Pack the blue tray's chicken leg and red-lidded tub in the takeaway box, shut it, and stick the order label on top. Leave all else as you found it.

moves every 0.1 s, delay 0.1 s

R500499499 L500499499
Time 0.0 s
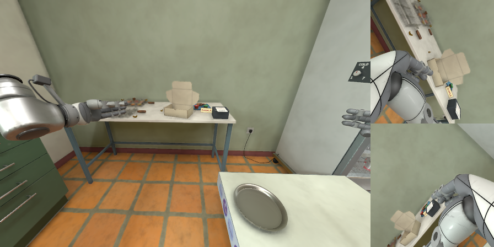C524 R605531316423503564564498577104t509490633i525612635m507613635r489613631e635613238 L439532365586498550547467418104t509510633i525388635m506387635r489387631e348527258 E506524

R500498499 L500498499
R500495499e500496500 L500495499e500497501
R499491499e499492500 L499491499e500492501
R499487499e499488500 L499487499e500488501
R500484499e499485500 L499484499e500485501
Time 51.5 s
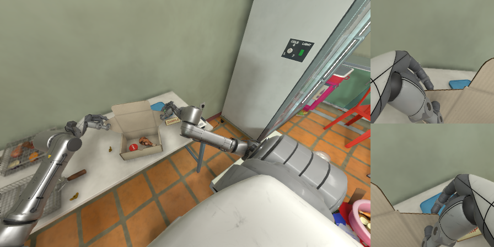C546 R464620385419557509506493600012t516530622i518570624m507547580r489543571e578626318 L396620368568558546551507415010t517468622i518430623m507453580r489456572e380615236 E461546

R500499498t501504500i501495500 Lt501495500
Rt501504500i501495500 Lt501495500i500505500
Rt500504500i500495500 Lt501495500i501505500
Rt500504500i500495500 Lt501495500i501505500
Rt500504500i500495500 Lt501495500i501505500
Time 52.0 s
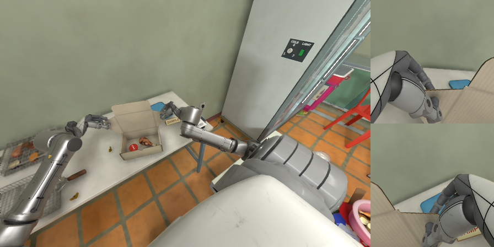C546 R464620385419557509506493600002t517536622i519562624m507547580r489543571e578626318 L396620368568558546551507415000t518460622i519437624m507453580r489456572e380615236 E461546

Rt501504501i501495500 Lt501495500i500505500
Rt501504501i501495500 Lt501495500i500505500
Rt501505500 Lt500499499i500501499r500500499
Rt500501499i500499499 Lt500496498i501505497m500500498r500500498
Rt501505498i501495497m500500499r500500499 L501499499t501492496i502508495m500500496r500500497
Rt501508497i502491495m500500496r500500497 Lt501490496i502510495r500500497
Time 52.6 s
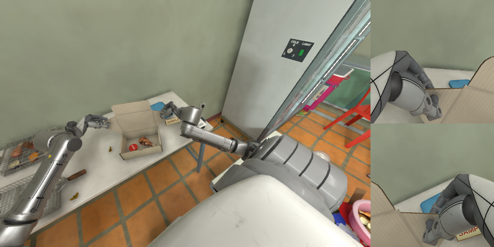C546 R464620385419557509506493600000t518541623i520558624m507547580r489543571e578626318 L396620368568558546551507415000t518457622i519441624m507453580r489456571e380615236 E461546

Rt501510496i502490494 Lt501490496m500500497r500500497
Rt501510496m500500497r500500497 Lt501490496m500500497r500500497
Rt501510496i501490495m500500497r500500497 Lt501490496m500500497r500500497
R500499497500502500500t501510496m500500497r500500497 L500499497500499500500t501490496m500500497r500500497
R501499495500504500500t501510496m500500497r500500497 L501499495500497500500t501490496m500500497r500499497
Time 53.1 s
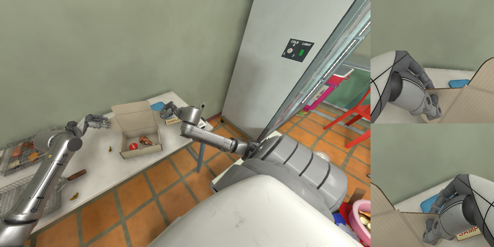C546 R464620384419557509506493600000t518542622i521556624m507547575r489543567e578626318 L397620368568558546552507415000t519456622i520441624m507453574r489456566e380615236 E461546

R501499492500506500500t501510496m500500497r500501497 L503499492500494500500
R501499490500508500500 L504499490500492500500t501490496m500500497r500499497
R501499488500509500500t501510496m500500497r500501497 L505499489501491500500
R500499486501510500500 L506499489501490500500t501491496m500500497r500499498
R499500486501510500500m500500497r500501498 L507500489500489500500
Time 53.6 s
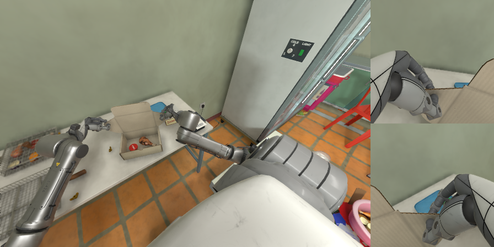C546 R465620381421557520519493598000t518542622i521556624m507547571r489545563e573632313 L398620364561558554562507422000t519456622i520441624m507453570r489455562e385622233 E461546

R497500486500510500500 L509500489500489500500t501491496m500499498r500499499
R496501485500511500500e476513487 L511501490501490500500
R494501484500511500500m500501499r500501499 L513501490501490500500
R492501484500510500500 L514502490500490499500
R492501485501509500500 L515502491500490499500e523513499
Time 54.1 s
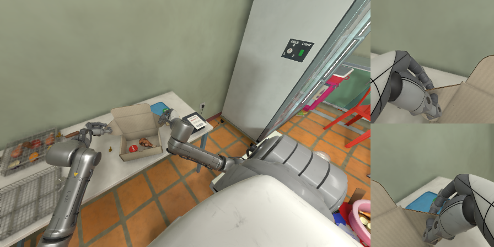C546 R464621374426557535539493592000t518543622i521556624m507548568r489546561e562640305 L401621359549558565577507436000t519455622i520441623m507452568r489454561e399633230 E461546

R491503486501509501500 L515502493501490500500e518510498
R490504486501509501500 L516503493501491500500e518509498
R489504486500509501500 L516504494501492499500e519509498
R488505487500508501500 L517505495501493499500e519508498
R487506488501507500500 L517506496501493500500e517507498
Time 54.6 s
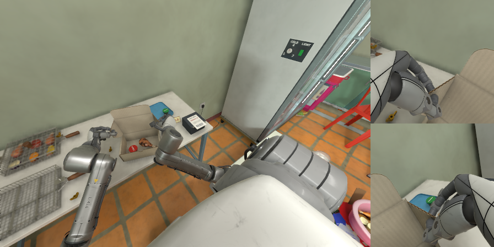C546 R461622368433556549555493583000t518542622i521559624m507548568r489546560e549645297 L406622355537556574587507451000t519456622i520439624m507452568r489454561e409639228 E461546

R487507489501506500500 L517507497501494500500e515506499
R488508489500504501500 L516508497501496499500e511505497
R490509489500502501500 L514509497501498499500e506503495
R493510490501500501500 L512510496501499499500e501502493
R494511490501499500500e506500500 L511512495e498502491
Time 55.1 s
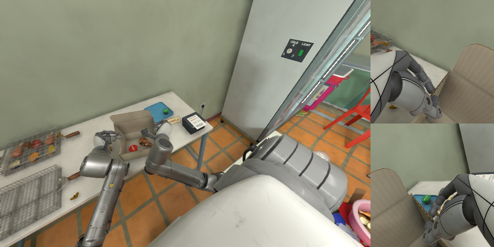C546 R458625363438553557564493576000t518540624i521562625m507548568r489546560e541648291 L411625352529554579592508462000t518458624i519436624m507452568r489454561e416642225 E461546

R496513489500499501500e509500501 L510513494501502500500e494502488
R498515489501498501500 L509515492502502499500e489501484
R498518489501498501500 L508519491502502499500e492501483
R499520489501498502500 L508520492502502499500e500503483
R498520491502497502500 L507520494503503499500e501503484
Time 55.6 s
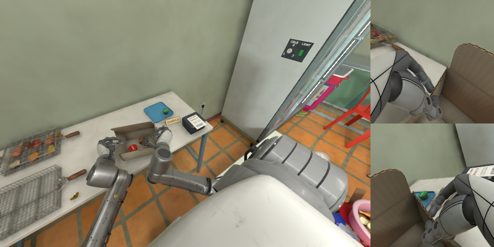C546 R458633358437550560565492575000t518540624i521563626m507548568r489546560e546648287 L413633347528551582593508464000t518458623i519435625m507452568r489454561e414643217 E461546

R499520493502497502500t504511495i501484492 L507520495503503499500t501490495m500499500e501503485
R499518494502498502500t502505498i500492497 L506518496503502499500t500495498i501508498e503503488
R498515495501498502500t500501500i500500501 L505516498502502499500t500499500i500501500m500501500e505503491
R498509497t500499500i500501501 L504510499501502499500t500501500i500499500m500501500
Ri501501500
